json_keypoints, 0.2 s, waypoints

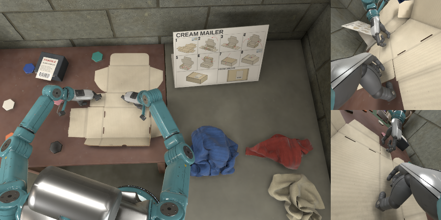R 578 -39 6, 0 0 -100, 43 90 0, 26, tips 16 19 106, 16 75 108, 6 44 74. L 577 168 6, 4 -10 -99, -38 92 -11, 25, tips 16 -19 106, 16 -75 107, 6 -43 74. Base. Camera 96 -231 1384, 32 3 -95, 7 -100 0
{"right": {"points": [578.2, -38.3, 125.9, 568.1, -59.4, 6.0, 587.7, -17.7, 5.9], "thumb": [16.3, 18.6, 106.3], "index": [16.5, 75.5, 108.0], "middle": [6.5, 43.8, 74.2]}, "left": {"points": [572.0, 179.4, 125.3, 568.2, 188.4, 3.6, 585.4, 146.8, 8.4], "thumb": [16.0, -19.1, 106.3], "index": [16.3, -75.3, 107.5], "middle": [6.1, -43.4, 74.1]}, "base": [0.0, 0.0, 0.000]}

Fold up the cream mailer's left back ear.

{"right": {"points": [578.4, -39.3, 118.6, 568.6, -60.0, -1.5, 588.6, -18.3, -1.4], "thumb": [16.3, 18.1, 107.1], "middle": [6.5, 43.8, 74.3]}, "left": {"points": [572.1, 174.4, 115.1, 568.2, 183.5, -6.5, 585.2, 142.1, -1.9], "thumb": [15.9, -18.9, 106.3], "index": [15.9, -75.0, 107.7]}, "base": [0.3, 0.0, 0.000]}
